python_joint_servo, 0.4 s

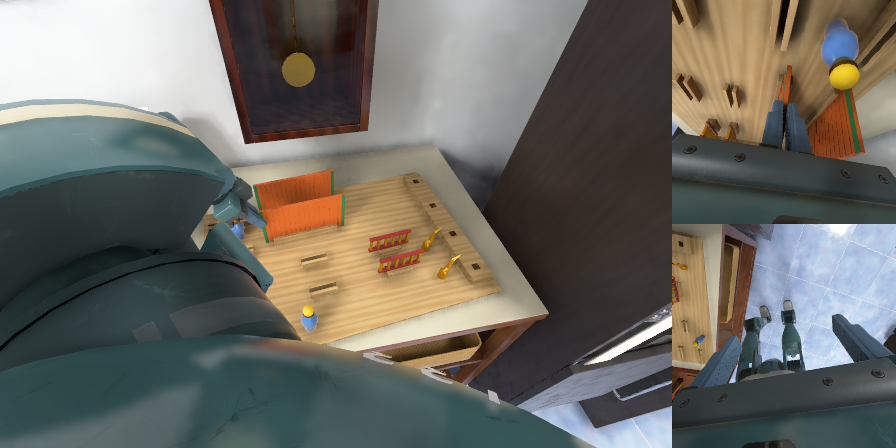R joints 125 44 -97 109 -60 98 -114, 382 -166 455, 0 0 -100, 0 -100 0, 110. L joints 93 112 -132 100 -68 30 122, 271 536 90, 45 -20 -87, 41 91 1, 5. Torso joints 462. Base. Head 49 49. Camera 81 59 627, 44 50 -75, 75 -66 0
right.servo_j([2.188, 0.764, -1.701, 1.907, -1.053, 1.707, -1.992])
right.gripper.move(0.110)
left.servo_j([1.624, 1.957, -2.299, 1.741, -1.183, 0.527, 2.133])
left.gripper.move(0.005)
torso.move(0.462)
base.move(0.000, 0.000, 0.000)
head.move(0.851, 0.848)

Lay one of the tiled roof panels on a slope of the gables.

right.servo_j([2.188, 0.765, -1.701, 1.908, -1.053, 1.707, -1.992])
left.servo_j([1.524, 2.057, -2.051, 1.846, -1.237, 0.675, 2.220])
left.gripper.move(0.000)
